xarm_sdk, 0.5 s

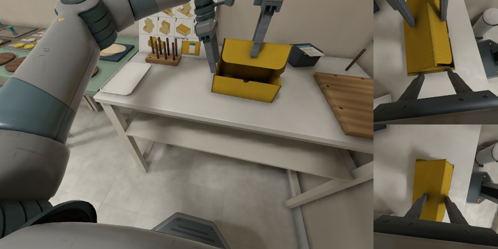R 717 -95 175, -4 0 -100, -100 6 4, 60. L 726 35 95, -2 -32 -95, -100 6 0, 76. Base. Camera 129 18 409, 62 14 -77, 23 -97 0
right.set_servo_cartesian([716.7, -94.9, 174.9, 177.5, -0.2, -93.6])
right.set_gripper_position(397)
left.set_servo_cartesian([726.2, 34.6, 95.4, -179.9, -18.8, -93.4])
left.set_gripper_position(501)
base.move(0.0, 0.0, 0.0)

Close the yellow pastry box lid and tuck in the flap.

right.set_servo_cartesian([696.0, -94.6, 130.1, 195.2, -0.2, -93.2])
right.set_gripper_position(387)
left.set_servo_cartesian([725.2, 34.1, 87.8, -180.1, -18.3, -93.4])
left.set_gripper_position(504)
base.move(0.1, 0.0, 0.0)
